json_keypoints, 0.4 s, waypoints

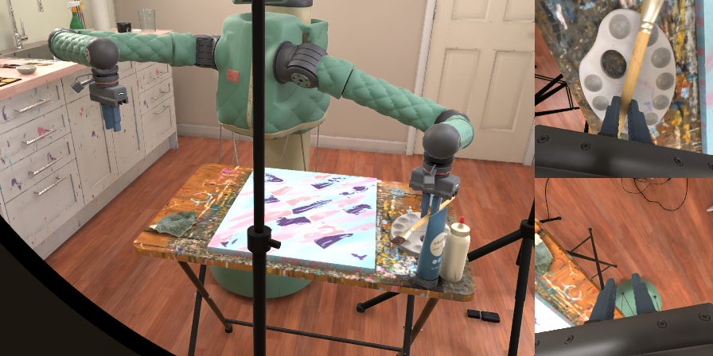R 746 -20 217, 0 0 -100, 0 -100 0, 24. L 441 834 55, 0 0 -100, -14 -99 0, 13. Camera 1556 1085 667, -74 -51 -43, -57 82 0
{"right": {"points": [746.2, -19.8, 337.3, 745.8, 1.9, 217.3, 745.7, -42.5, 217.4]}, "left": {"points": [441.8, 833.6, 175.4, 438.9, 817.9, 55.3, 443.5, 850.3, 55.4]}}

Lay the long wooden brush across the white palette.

{"right": {"points": [746.1, -20.0, 337.4, 745.9, 2.1, 217.4, 745.9, -42.4, 217.4]}, "left": {"points": [441.3, 833.8, 169.4, 438.7, 820.0, 49.3, 442.8, 848.6, 49.4]}}
